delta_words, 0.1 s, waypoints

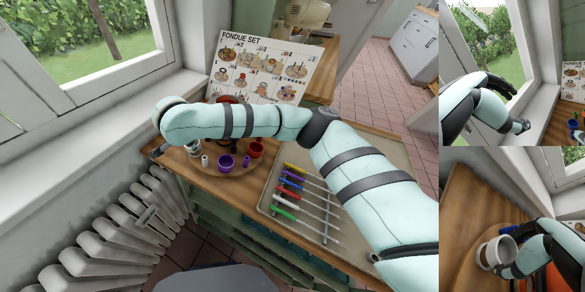R -76 353 313, 24 97 9, -36 0 93, 43, tips 13 11 104, 19 68 105, 4 66 105. L -254 -63 170, 38 84 40, 42 23 -88, 45, tips 12 -10 104, 20 -67 105, 6 -68 105. Base. Head -6 36. Camera 423, 2 76 65, 100 -3 0

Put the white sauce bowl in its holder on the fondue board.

R left 1 down 7 tipaway 0 close 14t501518498i499488498m500494498 L right 0 cw 1 open 1t500500500i500500500 B500500500 E501503
